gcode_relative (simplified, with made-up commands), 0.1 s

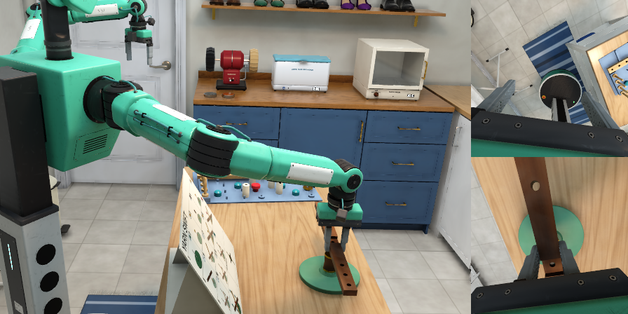R 277 -809 114, 1 0 -100, -60 80 0, 31. L 568 251 431, 0 0 -100, 0 -100 0, 110. Base. Camera -814 -1265 818, 75 55 -37, 60 -80 4

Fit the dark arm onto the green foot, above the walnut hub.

T1 G91 G1 X-0.4 Y0.0 Z-4.7 A0.0 B0.0 C0.0 S0.0
